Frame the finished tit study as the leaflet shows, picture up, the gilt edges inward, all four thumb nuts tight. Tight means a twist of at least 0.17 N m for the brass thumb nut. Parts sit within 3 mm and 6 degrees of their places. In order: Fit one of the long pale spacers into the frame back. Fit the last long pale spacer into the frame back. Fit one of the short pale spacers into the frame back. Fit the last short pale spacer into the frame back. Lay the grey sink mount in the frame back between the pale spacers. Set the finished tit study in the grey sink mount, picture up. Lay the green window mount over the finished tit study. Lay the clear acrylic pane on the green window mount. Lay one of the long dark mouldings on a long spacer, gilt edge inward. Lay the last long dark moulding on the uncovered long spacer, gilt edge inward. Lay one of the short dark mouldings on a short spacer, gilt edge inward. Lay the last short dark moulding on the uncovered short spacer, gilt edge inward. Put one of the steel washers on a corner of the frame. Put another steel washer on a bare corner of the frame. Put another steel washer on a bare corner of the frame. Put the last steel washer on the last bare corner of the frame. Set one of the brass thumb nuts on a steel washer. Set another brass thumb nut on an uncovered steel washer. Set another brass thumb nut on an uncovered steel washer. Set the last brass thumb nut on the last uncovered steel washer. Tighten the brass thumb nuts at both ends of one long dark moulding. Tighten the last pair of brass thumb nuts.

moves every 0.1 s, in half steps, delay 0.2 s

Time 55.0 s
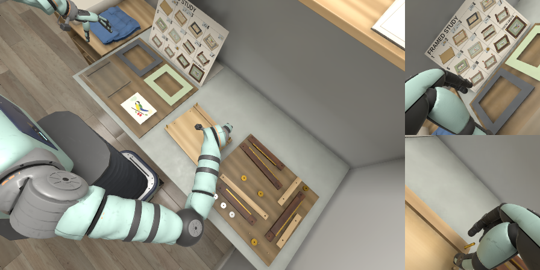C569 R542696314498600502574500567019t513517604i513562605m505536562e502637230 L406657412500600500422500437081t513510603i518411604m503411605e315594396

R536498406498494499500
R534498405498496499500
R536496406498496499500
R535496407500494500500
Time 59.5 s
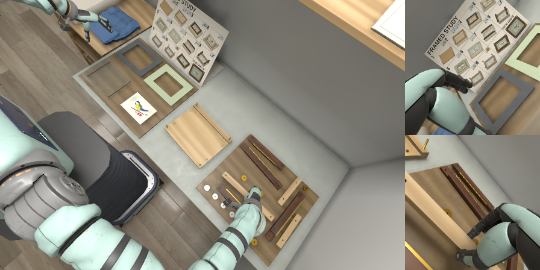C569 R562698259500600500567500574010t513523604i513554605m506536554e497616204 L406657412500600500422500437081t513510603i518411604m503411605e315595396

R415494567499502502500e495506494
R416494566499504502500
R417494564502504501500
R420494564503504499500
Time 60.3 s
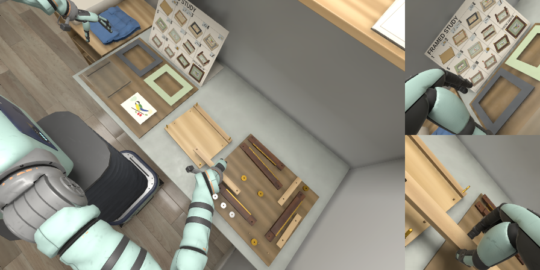C569 R525696289500600500571500570010t513523604i513554605m506537553e494626204 L406657412500600500422500437081t513510603i518411604m503411605e315595396

R418496565502504501500
R417496564
R421496562500502500500
R431508554
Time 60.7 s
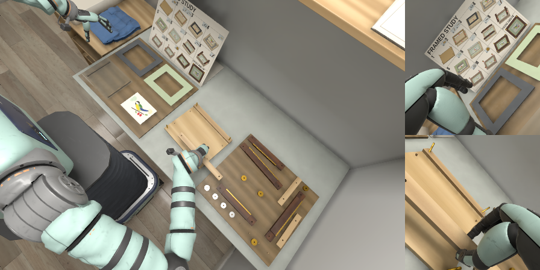C569 R507696303500600500573500569010t513523604i513554605m506537553e492641213 L406657412500600500422500437081t513510603i518411604m503411605e315595396

R443518543499502502500
R467514523
R488502506
hold
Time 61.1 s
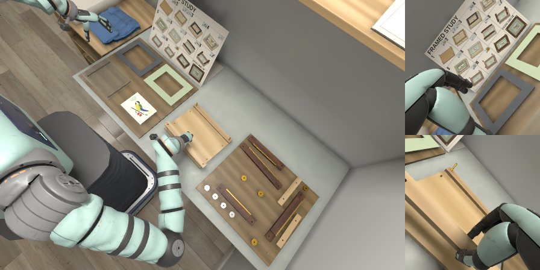C569 R496699313499600499574501567010t513523604i513554605m506537553e489653223 L406657412500600500422500437081t513510603i518411604m503411605e315595396

R499498497
R499500497501500498500
R501504498499500497500
R501508498497500498500
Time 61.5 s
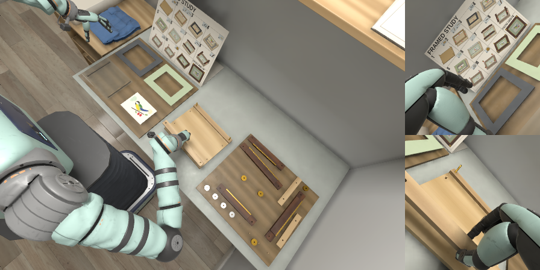C569 R496699313500600500574500568010t513523604i513554605m506537553e488653223 L406657412500600500422500437081t513510603i518411604m503411605e315595396

hold
R498500499
R498502499
R499504497
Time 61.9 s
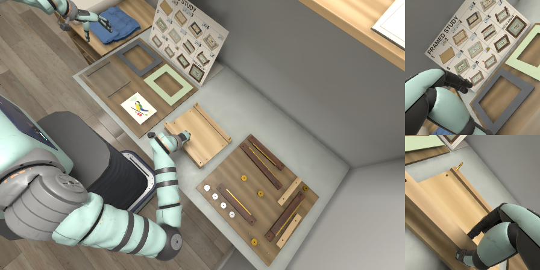C569 R496701313501600498574501568010t513523604i513554605m506537553e488654223 L406657412500600500422500437081t513510603i518411604m503411605e315595396

R499504497
R499502497e503496502
R501502498e504494501
R501502498502500501500
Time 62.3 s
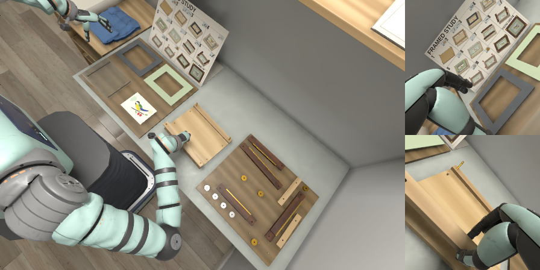C569 R496702313501600498574501568010t513523604i513554605m506537553e488654223 L406657412500600500422500437081t513510603i518411604m503411605e315595396

hold
R498498496502502501500t500512497
hold
R500498500500500500500
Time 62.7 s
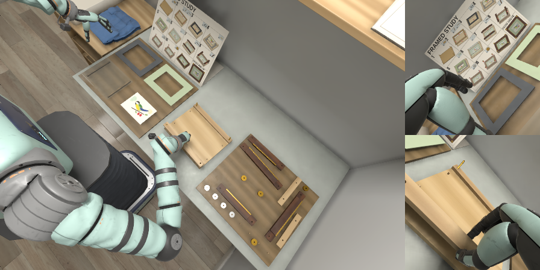C569 R496703313500600499574501567010t513523604i513554605m506537553e488654223 L406657412500600500422500437081t513510603i518411604m503411605e315594396

hold
hold
hold
R499498497
